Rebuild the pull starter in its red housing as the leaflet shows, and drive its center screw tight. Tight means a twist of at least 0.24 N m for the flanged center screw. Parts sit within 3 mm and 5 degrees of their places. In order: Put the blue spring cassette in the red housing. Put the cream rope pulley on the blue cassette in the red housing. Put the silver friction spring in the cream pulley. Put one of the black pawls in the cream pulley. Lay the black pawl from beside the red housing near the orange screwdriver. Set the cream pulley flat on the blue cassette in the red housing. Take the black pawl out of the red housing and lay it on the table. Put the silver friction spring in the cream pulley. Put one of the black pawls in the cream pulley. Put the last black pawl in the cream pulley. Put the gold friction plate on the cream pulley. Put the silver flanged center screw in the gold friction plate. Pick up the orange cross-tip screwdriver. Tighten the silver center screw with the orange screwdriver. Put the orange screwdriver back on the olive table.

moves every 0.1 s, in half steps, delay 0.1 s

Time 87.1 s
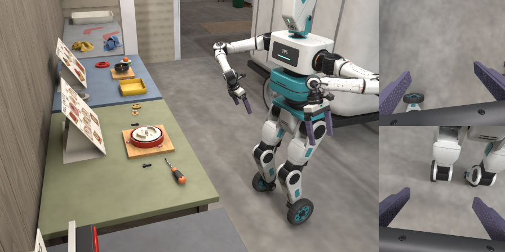C530 R584733703541589520544500410128e550657760 L653705563523593470421500439128e712641571

R453514596504492493500
R452512596506492492500
R454514597506492492500
R458516598506492492500
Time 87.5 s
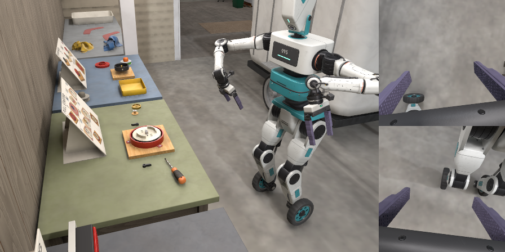C530 R574736724546585526550500413128e554656776 L653705563523593470421500439128e712641571

R467520600506492492500
R480526603508490490500
R497532602511488487500e516500529
R509536603513486486500e511502518
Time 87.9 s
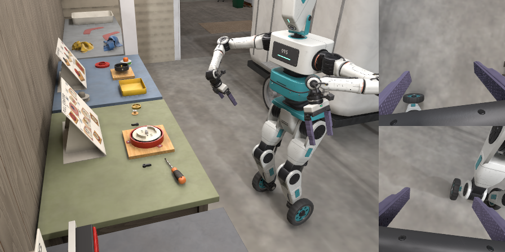C530 R568741747550580533555499417128e559656787 L653705563523593470421500439128e712641571

R519540599513486486500e513510517
R526542596514486484500
R530544595514486484500
R529540590511486487500
